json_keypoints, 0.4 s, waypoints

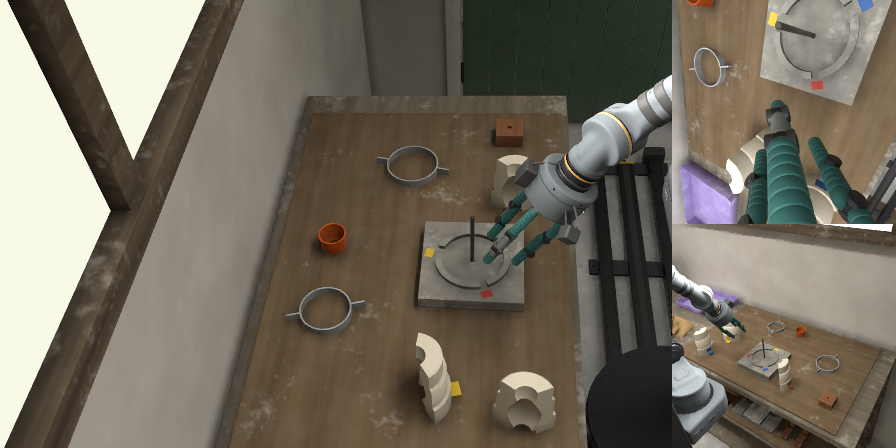R 455 135 209, 53 4 -85, -51 -78 -36, 56. Base. Camera 493 1037 1290, 18 -65 -74, -98 -13 -12
{"arm": {"points": [391.9, 129.8, 311.1, 474.5, 164.7, 222.8, 435.6, 105.7, 195.6]}, "base": [0.0, 0.0, 0.000]}

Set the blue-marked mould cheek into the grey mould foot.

{"arm": {"points": [396.7, 261.7, 324.6, 435.3, 300.3, 211.2, 412.2, 228.5, 204.2]}}
